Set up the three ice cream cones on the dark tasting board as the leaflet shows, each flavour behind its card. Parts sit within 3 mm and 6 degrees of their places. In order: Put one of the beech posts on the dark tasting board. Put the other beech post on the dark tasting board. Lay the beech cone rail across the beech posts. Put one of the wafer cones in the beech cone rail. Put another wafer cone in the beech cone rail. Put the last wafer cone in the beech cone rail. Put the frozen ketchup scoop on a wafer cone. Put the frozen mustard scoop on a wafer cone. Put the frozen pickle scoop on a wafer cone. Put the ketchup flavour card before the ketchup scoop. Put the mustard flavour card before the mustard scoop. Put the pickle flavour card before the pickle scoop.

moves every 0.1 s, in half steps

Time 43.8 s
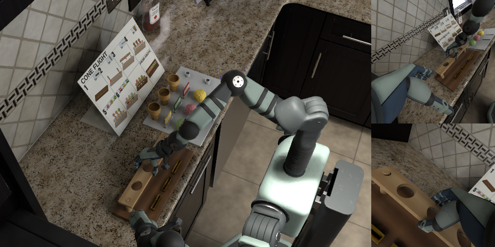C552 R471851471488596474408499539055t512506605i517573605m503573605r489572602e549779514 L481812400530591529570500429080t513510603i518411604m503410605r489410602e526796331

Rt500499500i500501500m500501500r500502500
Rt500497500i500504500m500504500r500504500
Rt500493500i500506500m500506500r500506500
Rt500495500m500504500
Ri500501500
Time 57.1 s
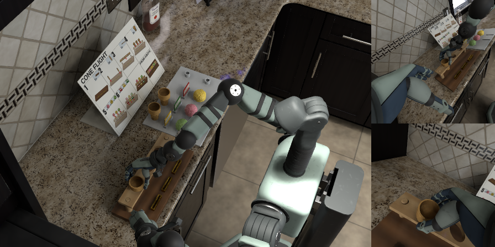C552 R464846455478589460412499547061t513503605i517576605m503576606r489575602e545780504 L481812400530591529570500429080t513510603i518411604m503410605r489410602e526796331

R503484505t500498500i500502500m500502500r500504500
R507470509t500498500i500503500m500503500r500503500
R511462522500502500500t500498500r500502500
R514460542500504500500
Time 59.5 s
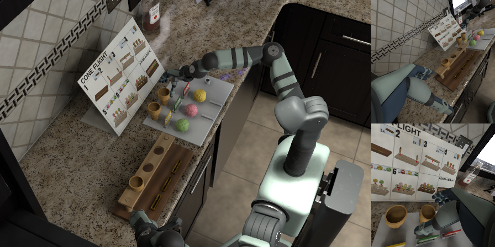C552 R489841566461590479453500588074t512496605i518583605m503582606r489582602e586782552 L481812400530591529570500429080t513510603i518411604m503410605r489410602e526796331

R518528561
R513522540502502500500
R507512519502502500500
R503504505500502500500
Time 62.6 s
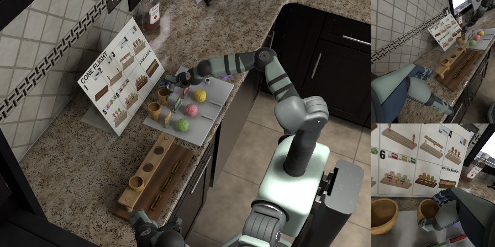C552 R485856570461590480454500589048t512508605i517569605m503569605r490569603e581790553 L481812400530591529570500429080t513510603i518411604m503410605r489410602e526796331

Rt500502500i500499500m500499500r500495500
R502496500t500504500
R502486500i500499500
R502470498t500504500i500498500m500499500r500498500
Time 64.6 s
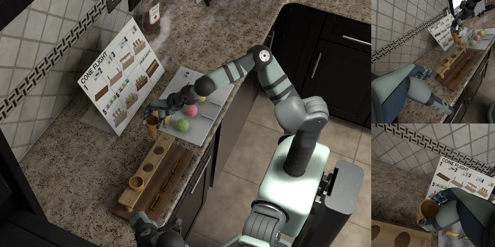C552 R476823503470590467425499566047t512509605i518569605m503569605r490564603e570768533 L481812399530591529570500429080t513510603i518411604m503410605r489410602e526796331

R488494397500480500500
R487500403500482500500
R488510410498486500500e459506458
R491522418498492502500e459512460
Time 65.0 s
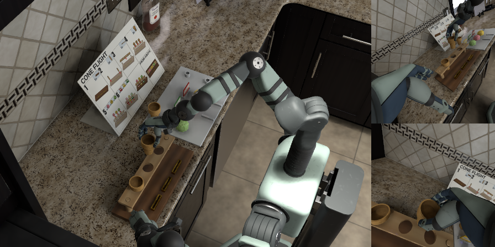C552 R474824482475590464418500557047t512509605i518569605m503569605r490563603e563766523 L481812399530591529570500429080t513510603i518411604m503410605r489410602e526796331

R494528439500494502500e466514467
R498530459
R501528480
R503526494
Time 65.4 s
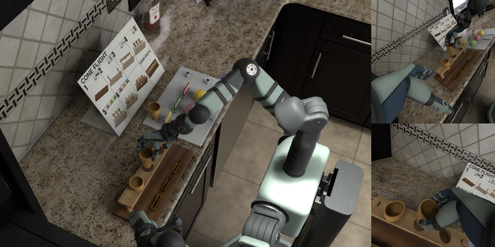C552 R473830474475590463417499555047t512509605i518569605m503569605r490563603e558769518 L481812399530591529570500429080t513510603i518411604m503410605r489410602e526796331

R504516501
hold
hold
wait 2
R504512501
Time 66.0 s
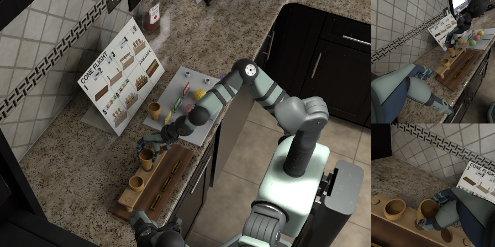C552 R473832474475590463417499555047t512509605i518569605m503569605r490563603e557770518 L481812399530591529570500429080t513510603i518411604m503410605r489410602e526796331

R504526499
R502538498
R502542500
R504538501
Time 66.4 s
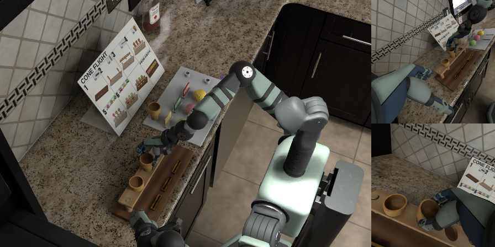C552 R473839474475590463417499555047t512509605i518569605m503569605r490563603e555773518 L481812400530591529570500429080t513510603i518411604m503410605r489410602e526796331

R504532501
R504524501
R504518501
R504512501
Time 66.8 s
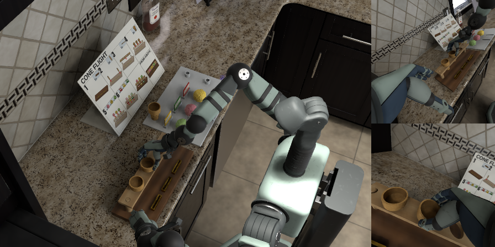C552 R473845474475590463417499555047t512509605i518569605m503569605r490563603e553775519 L481812400530591529570500429080t513510603i518411604m503410605r489410602e526796331

R502506500t501503500
Rt500501500i500499500m500499500
Rt500499500i500501500m500501500
Rr500501500
Rt500499500i500501500m500502500r500502500
Rt500499500i500502500
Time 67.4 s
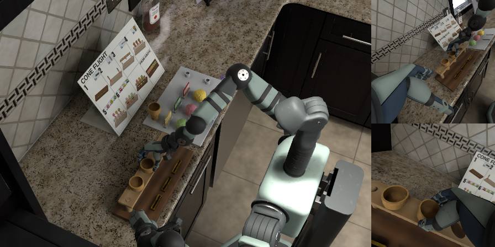C552 R473846474475590463417499555050t513508605i518570605m503570605r490565603e553776518 L481812400530591529570500429080t513510603i518411604m503410605r489410602e526796331

Rt500497500i500504500m500503500r500504500
Rt500495500i500505500m500506500r500507500
Ri500504500r500509500
Rr500508500
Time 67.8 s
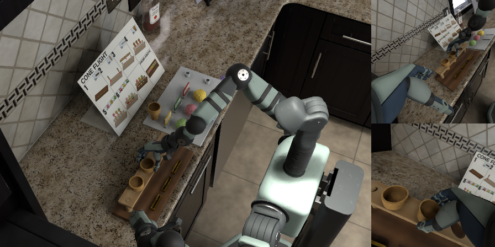C552 R473846474475590463417499555060t513503605i518575606m503576605r489573603e553776518 L481812400530591529570500429080t513510603i518411604m503410605r489410602e526796331

R504496503t500497500i500503500m500502500r500507500
R505486505m500502500
R507472507t500497500i500503500m500503500r500503499
R507462519
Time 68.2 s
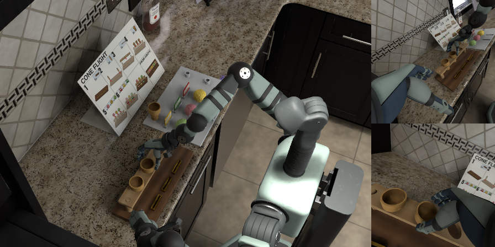C552 R473842475475590463417499555066t513500605i518579606m503579605r489579602e554774519 L481812400530591529570500429080t513510603i518411604m503410605r489410602e526796331

R509462536500502500500r500502500
R511468564500506500500r500501500e527494538
R514478589500508500500t500499500i500501500m500501500r500501500
R514486603500514500500r500501500
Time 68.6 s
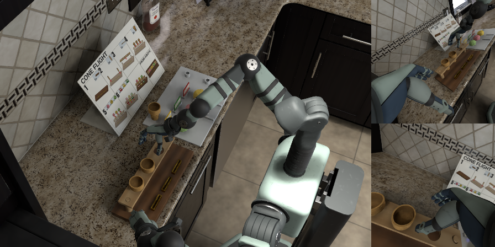C552 R475837490473590465419499559068t512499605i518580606m503580605r489580602e560772527 L481812400530591529570500429080t513510603i518411604m503410605r489410602e526796331

R514490605500520500500t500498500i500502500m500502500
R514492603500520500500i500501500m500501500r500501500
R514494603500518500500i500501500m500501500r500502500
R516494605500518500500m500501500
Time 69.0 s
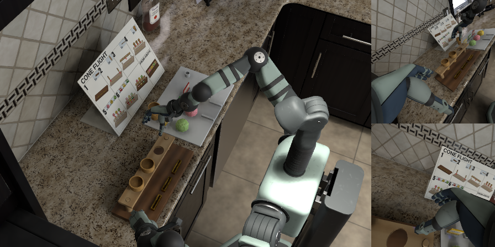C552 R477835511468589469429499570071t512497605i518581606m503581605r489582602e568773536 L481812399530591529570500429080t513510603i518411604m503410605r489410602e526796331

R515496607500518500500t500499500i500501500m500502500r500502500e530514534
R516502605500520500500i500501500e524518530
R514508601500522500500e519518525
R513514595502518500500e517518523
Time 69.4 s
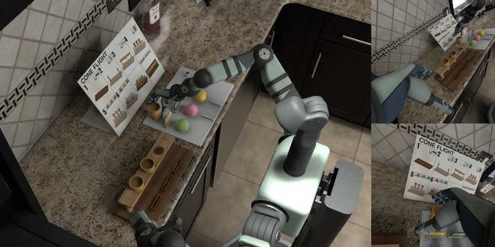C552 R479836533464589473440499580074t512496605i518582606m503583605r489583602e574776542 L481812400530591529570500429080t513510603i518411604m503410605r489410602e526797331

R512520586502510500500e517522525
R511530580500506500500e515526524
R510534574500506500500e511528522
R510532558
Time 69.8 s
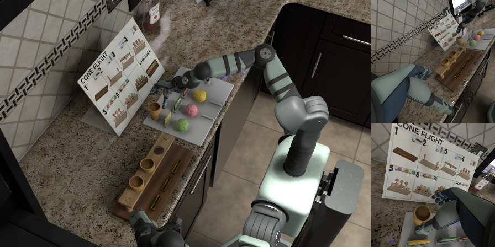C552 R480843550463590476444499583074t512496605i518582606m503583605r489583602e578780547 L481812400529591529570500429080t513510603i518411604m503410605r489410602e526796331

R507524537500502500500
R506512517500502500500
hold
hold
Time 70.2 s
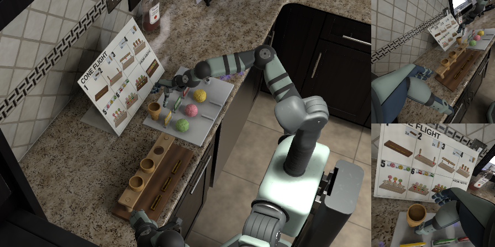C552 R481845553463590476444499583074t512496605i518582606m503583605r489583602e578783549 L481812400530591529570500429080t513510603i518411604m503410605r489410602e526796331

hold
R498506498i500499500m500499500r500499500
R495516495t500502500r500497500
R491526493498500500500t500503501i500498501
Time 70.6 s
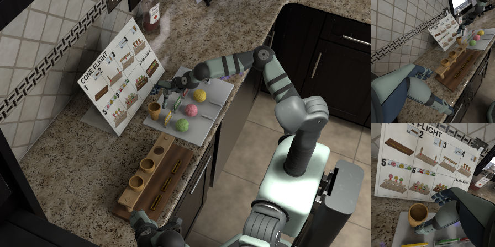C552 R480847552463590476444499583072t512497605i518582606m503582605r489581602e577783549 L481812400529591529570500429080t513510603i518411604m503410605r489410602e526796331

R489530492t500501500i500498500m500498500
R489532492t500502500i500497500m500496500r500498500
R489530492t500501499i500498499m500496500r500497500
R491528493t500501499i500498499
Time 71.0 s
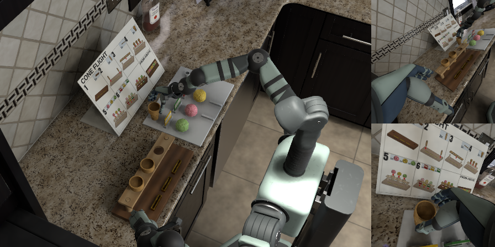C552 R477854551463590475444500583066t513500605i518578605m503578605r489578602e573786548 L481812400530591529570500429080t513510603i518411604m503410605r489410602e526796331

R495522493t500502500
R499512496t500503500i500498500m500498499
Rt500501500i500500501m500499500
hold
Ri500498500m500498500r500498500
Rt500504500i500493500m500495500r500495500
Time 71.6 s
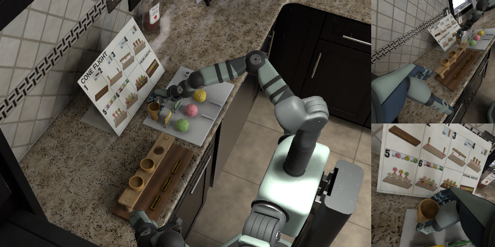C552 R476856550463590475444500583063t513501605i518577606m503576605r489577602e572788547 L481812400530591529570500429080t513510603i518411604m503410605r489410602e526797331

Rt500508500i500491500m500495500r500495500
Rt500509500i500497500m500495500r500495500
Rt500504500i500497500m500495500r500495500
Rt500503500i500497500m500496500r500495500
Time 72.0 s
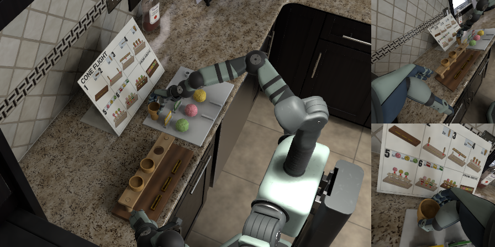C552 R476856550463590475444500583049t513509605i518570606m503570605r489571602e572788547 L481812400530591529570500429080t513510603i518411604m503410605r489410602e526797331

Rt500501500i500499500m500500499r500495500
Rt500504500m500501500
R502496500i500499499m500499500r500497500
R502486498
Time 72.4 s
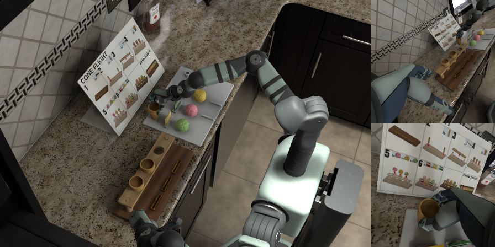C552 R476856550463590475444500583048t513509605i518570606m503570605r489566602e572788547 L481812400530591529570500429080t513510603i518411604m503410605r489410602e526796331

R503474490i500497500
R506460473500498502500t500504500r500499500
R507450452500494502500
R509440435500494500500
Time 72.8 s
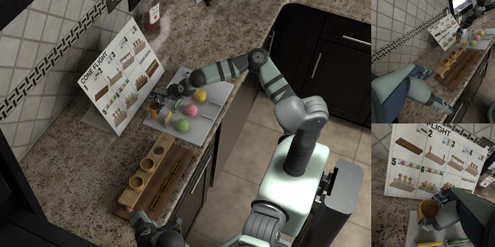C552 R476849545463589475443500582048t513509605i518569606m503569605r489564602e573783546 L481812400530591529570500429080t513510603i518411604m503410605r489410602e526796331

R511434423500492500500
R510434415500488500500e497464477
R510438415500486500500e497468477
R510440413500484500500e496468473
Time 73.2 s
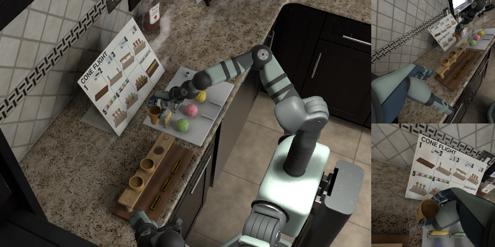C552 R478836527465589472437499577047t513509605i518569606m503569605r489564602e573775542 L481812399530591529570500429080t513510603i518411604m503410605r489410602e526796331

R510442411500482500500
R511448409500480500500
R511458409498480500500
R512482413498484500500
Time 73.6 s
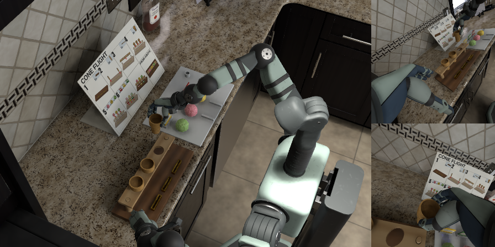C552 R480825508469589468427499568047t513509605i518569606m503569605r489564602e573768535 L481812399530591529570500429080t513510603i518411604m503410605r489410602e526796331

R511504421500490500500
R508520441500494500500
R505526460500496500500
R505528480
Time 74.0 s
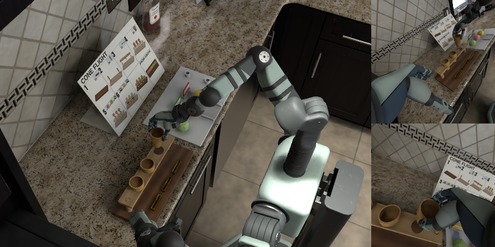C552 R482828494471590466423500564047t513509605i518569606m503569605r489564602e569767530 L481812399530591529570500429080t513510603i518411604m503410605r489410602e526796331

R505526495
R504516501
hold
hold
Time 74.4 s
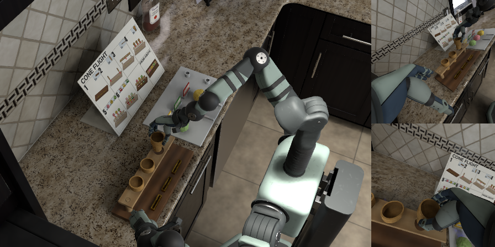C552 R482832493471590466423500564047t513509605i518569606m503569605r489564602e567768530 L481812400530591529570500429080t513510603i518411604m503410605r489410602e526796331

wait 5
R504500503
hold
hold
hold
R504512501
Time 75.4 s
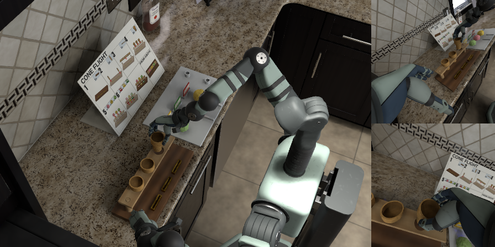C552 R482832493471590466423500564047t513509605i518569606m503569605r489564602e567768531 L481812400530591529570500429080t513510603i518411604m503410605r489410602e526796331

R504526499500500498500
R504538499e483522506
R502542498t501504500m500498500
R504540501
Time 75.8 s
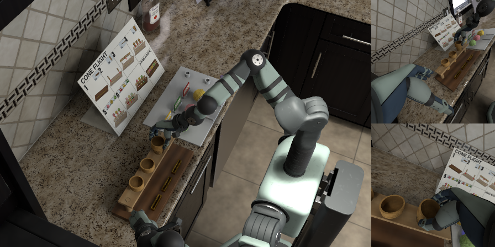C552 R482840493472590466423500564047t513509605i518569606m503569605r489564602e565772531 L481812399530591529570500429080t513510603i518411604m503410605r489410602e526796331

R504532501
R504524501
R504520501
R504512501
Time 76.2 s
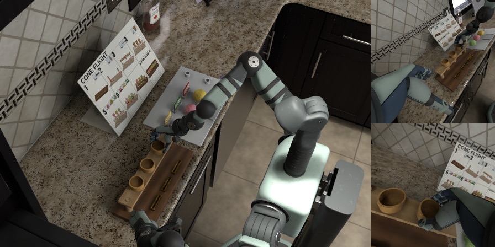C552 R482846493472590466423500564047t513509605i518569606m503569605r489564602e563775532 L481812400530591529570500429080t513510603i518411604m503410605r489410602e526796331

R502506500t500503500
Rt500501500i500499500m500499500
Rt500499500i500501500m500501500
Rr500501500
Rt500499500i500501500m500502500r500502500
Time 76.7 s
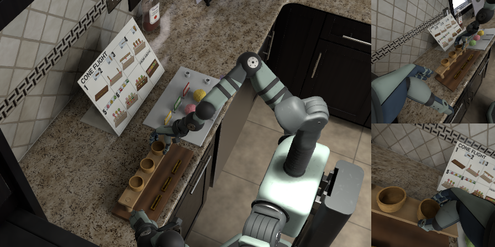C552 R482846493472590466423500564050t513508605i518570606m503570605r490564602e562775532 L481812400530591529570500429080t513510603i518411604m503410605r489410602e526796331

Rt500499500i500502500
Rt500497500i500503500m500503500r500505500
Rt500495500i500505500m500505500r500509500
Rr500512500
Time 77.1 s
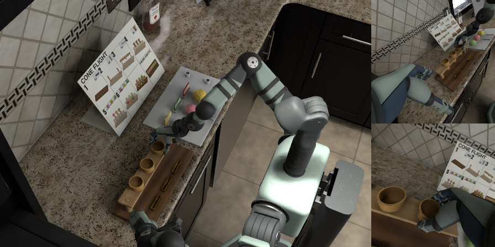C552 R482846493472590466423500564057t513505605i518574606m503574605r490571602e562775532 L481812400530591529570500429080t513510603i518411604m503410605r489410602e526796331

Rm500503500r500512499
R504496503t500497500i500503500m500503500r500511499
R506484503r500503500
R509472507t500497500i500503500m500503500
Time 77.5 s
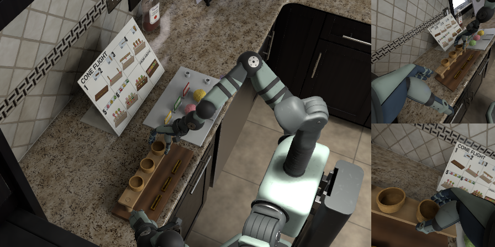C552 R482845493472590466423500564064t513501605i518578606m503578605r490582602e563775532 L481812400530591529570500429080t513510603i518411604m503410605r489410602e526796331

R515472520r500497501
R525480540500502500500t500498500i500502500m500502500r500499500
R539492566500510500500
R553504586500518500500t500498500i500502500m500502500r500502500
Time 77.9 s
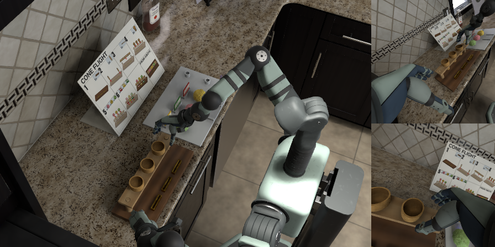C552 R488841503471590467426500567069t513499605i518580606m503580605r490580602e570773537 L481812399530591529570500429080t513510603i518411604m503410605r489410602e526796331

R560508595502522500500e556512548
R560510595502522498500t500498500i500502500m500502500r500502500e558518548
R557510597502520498500
R557512597502520498500t500498500i500501500m500502500r500502500
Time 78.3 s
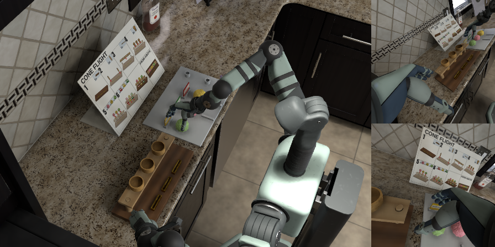C552 R499844524467590473437500578073t513496605i518582606m503582605r490582602e583776547 L481812400530591529570500429080t513510603i518411604m503410605r489410602e526796331

R559512597500522498500r500501500
R558512595500522498500i500501500m500502500r500501500
R556516591502522500500r500501500
R553520586502520500500
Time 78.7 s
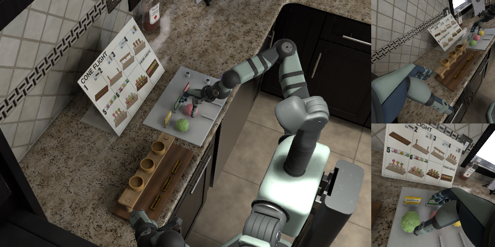C552 R511847544463591479450500587076t513495605i518583606m503584605r489584602e597780554 L481812400530591529570500429080t513510603i518411604m503410605r489410602e526796331

R548526579502514498500
R542530572500508498500e554544522
R535530555500506500500e542544518
R525526536
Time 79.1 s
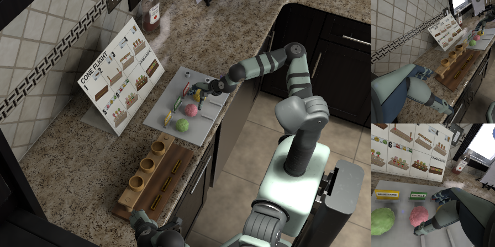C552 R518853558463591482456500590076t513495605i518583606m503584605r489584602e608789559 L481812400529591529570500429080t513510603i518411604m503410605r489410602e526796331

R514514518502502500500
hold
hold
hold
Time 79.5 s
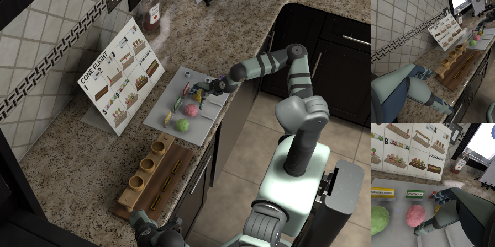C552 R519855559463591483456499590076t513495605i518583606m503584605r489584602e610791560 L481812400530591529570500429080t513510603i518411604m503410605r489410602e526796331

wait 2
R502498498
hold
R500498498
hold
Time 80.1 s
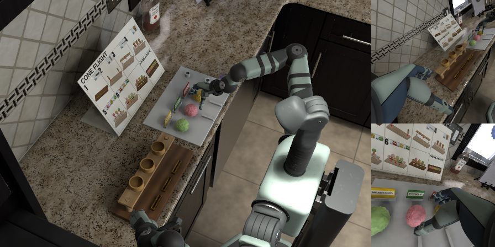C552 R519854559463591483456499590076t513495605i518583606m503584605r489584602e610791560 L481812400530591529570500429080t513510603i518411604m503410605r489410602e526796331

hold
hold
R500508498r500499500
R497518495t500504501i499498501m500499500r500497500
R491530493498502500500t500500499i499499500r500499500
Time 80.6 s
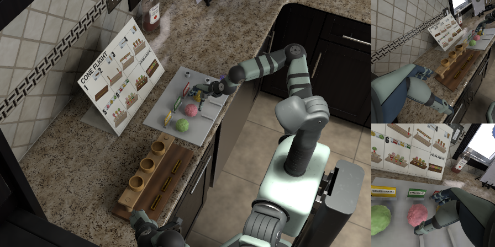C552 R518857558463591482456499590074t513497605i518583606m503583605r490582602e609791560 L481812400529591529570500429080t513510603i518411604m503410605r489410602e526796331

R489536492t500503500i500497500m500496500r500497500
R487538492t500502499i500499499m500496500
R489534492t500503500i500503499m500496500r500497500
R491528495i500504498
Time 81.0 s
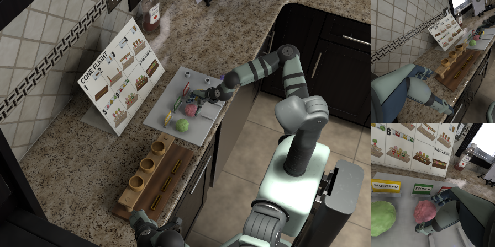C552 R515865557463591482457500590067t513500605i517579607m503579605r490580602e603792560 L481812400530591529570500429080t513510603i518411604m503410605r489410602e526796331

R493524495i500504498
R496514497i500506498
Rt500504501m500499500
Rt499500500i500507498
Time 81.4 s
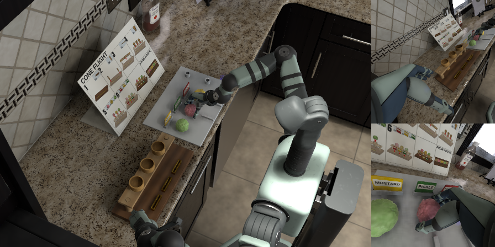C552 R514867556463591482457500590065t513502605i517581607m503578605r490579602e601793560 L481812400530591529570500429080t513510603i518411604m503410605r489410602e526796331

Rt500501500i500502499m500498500r500498500
Rt500504499i501498499m500495500r500494500
Rt500508500i501494499m500492500r500491500
Rt500509500m500495500r500495500
Rt500503500i500494499m500495500r500495500
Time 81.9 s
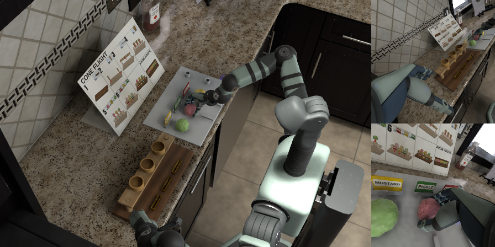C552 R514867556463591482457500590054t513507605i518576606m503572605r490571602e601793560 L481812400530591529570500429080t513510603i518411604m503410605r489410602e526796331

Rt500497500i500492500m500499500r500496500
Ri500496500
Ri500496500
Rt500503500i500499500m500499500r500498500
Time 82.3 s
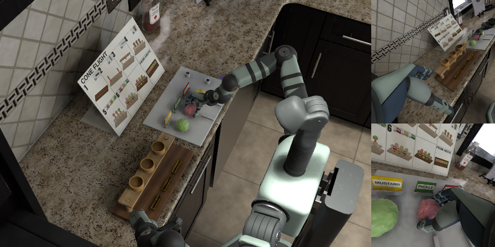C552 R514867556463591482457500590053t513505605i518570606m503571606r490567602e601793560 L481812400530591529570500429080t513510603i518411604m503410605r489410602e526796331

Rt500508500i500498500m500498500r499500500
R502496498r500499500
R502484498i500497500m500497500r500498500
R500468498i500496499m500496499
R499446492
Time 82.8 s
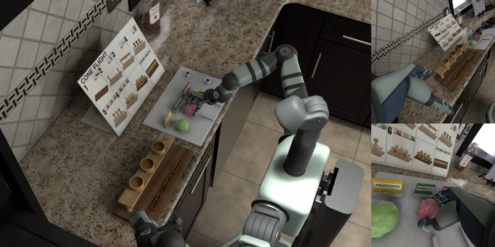C552 R514864556463591482457500590050t513507605i518570605m503570606r489565602e601792559 L481812400530591529570500429080t513510603i518411604m503410605r489410602e526796331

R495428481500498500500
R479422459500496500500t500506499
R467428435500492500500
R457442415502486500500e446458470
